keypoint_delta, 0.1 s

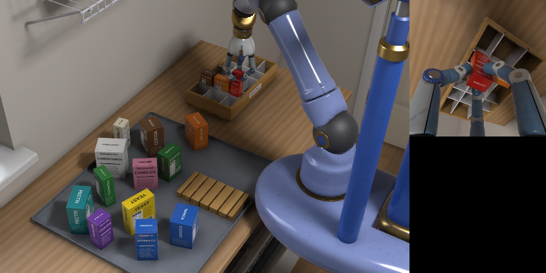R 124 1140 1645, -3 100 -4, -83 0 55, 24, tips 0 -18 146, 17 8 147, -20 10 147. Base. Camera 1273, 1 65 76, 100 -1 0

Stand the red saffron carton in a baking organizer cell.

R500495500487499508512499492t500507497i489495495m512495495 B500500500
